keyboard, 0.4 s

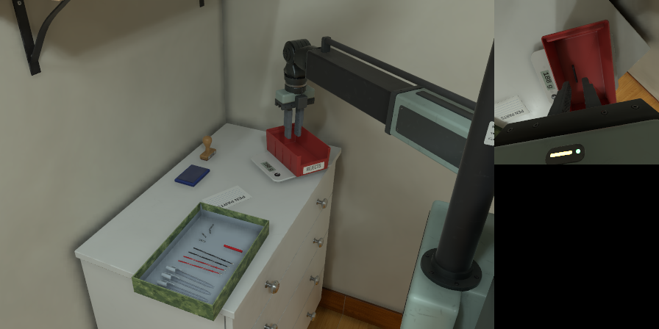R 138 671 1293, -1 100 0, 89 1 45, 24. Camera 1587, 0 52 85, 100 1 0

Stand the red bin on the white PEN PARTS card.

> a28 s14 z18
